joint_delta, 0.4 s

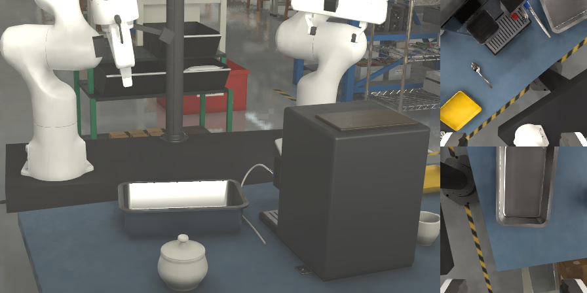R joints -19 -24 29 137 21 64 93, 484 -238 317, 1 14 -99, 100 -7 0, 80. L joints 44 -26 -22 129 -4 71 -191, 475 212 391, 2 -12 -99, -57 -82 9, 80. Camera 1919 -439 652, -91 26 -32, 26 96 3

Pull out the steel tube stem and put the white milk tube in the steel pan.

R557553480505572435319494
